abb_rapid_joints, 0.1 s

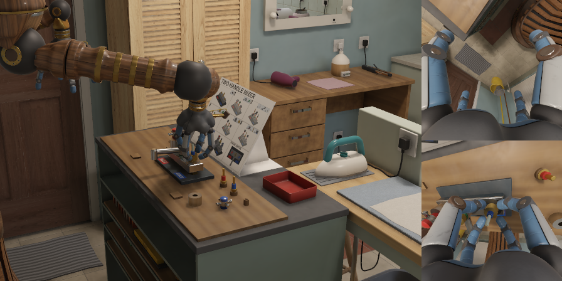R joints 32 81 -105 98 83 -66 -150, 662 -28 109, 0 19 -98, -80 -59 -12, 41, tips 0 -31 179, 30 -1 178, 0 29 178, -31 -1 179. L joints -73 -66 101 143 83 -115 122, 342 487 283, 0 0 -100, 0 -100 0, 195, tips 0 110 179, 110 0 179, 0 -110 179, -110 0 179. Torso joints 453. Base. Camera -132 -1830 884, 40 85 -35, 90 -43 -1
T_ROB_R: MoveAbsJ [32.3,81.0,-104.9,98.3,83.1,-66.3,-150.2], vmax, fine, tool0;
T_ROB_R: g_MoveTo 40.9;
T_ROB_R: Set_thumb [0.0,-31.2,178.9];
T_ROB_R: Set_index [30.2,-0.8,177.7];
T_ROB_R: Set_middle [-0.4,29.3,178.3];
T_ROB_R: Set_ring [-30.9,-0.7,178.7];
T_ROB_L: MoveAbsJ [-72.8,-65.9,100.9,142.6,83.0,-115.4,121.5], vmax, fine, tool0;
T_ROB_L: g_MoveTo 195.4;
T_ROB_L: Set_thumb [0.0,109.7,178.8];
T_ROB_L: Set_index [109.8,0.0,178.8];
T_ROB_L: Set_middle [0.0,-109.8,178.8];
T_ROB_L: Set_ring [-109.8,0.0,178.8];
Set_torso [452.5];
Set_base [0.0,0.0,0.0];

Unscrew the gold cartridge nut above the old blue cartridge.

T_ROB_R: MoveAbsJ [33.4,79.6,-103.3,98.9,82.2,-67.2,-132.0], vmax, fine, tool0;
T_ROB_R: g_MoveTo 42.1;
T_ROB_R: Set_thumb [0.0,-31.8,178.8];
T_ROB_R: Set_index [30.5,0.1,178.9];
T_ROB_R: Set_middle [0.3,31.0,179.3];
T_ROB_R: Set_ring [-31.8,-0.7,178.8];
Set_base [0.0,0.1,0.0];
